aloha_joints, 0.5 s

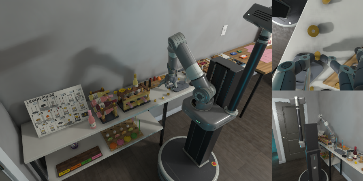R joints 74 39 -33 121 35 27 -85, -67 -470 846, -10 -10 -99, 51 -86 3, 12, tips 0 -20 174, 30 109 169, 0 16 176, -30 109 169. Torso joints 775. Base. Camera 911 565 1906, -39 -68 -62, -86 50 -1
[1.287, 0.689, -0.580, 2.106, 0.617, 0.473, -1.490, 0.08, 0.000, -0.020, 0.174, 0.030, 0.109, 0.169, 0.000, 0.016, 0.176, -0.030, 0.109, 0.169, 0.775, 0.000, 0.000, 0.000]

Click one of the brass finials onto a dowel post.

[1.279, 0.684, -0.590, 2.106, 0.607, 0.483, -1.485, 0.00, 0.000, 0.010, 0.159, 0.030, 0.097, 0.176, 0.000, -0.026, 0.150, -0.030, 0.099, 0.175, 0.775, 0.000, 0.000, 0.000]
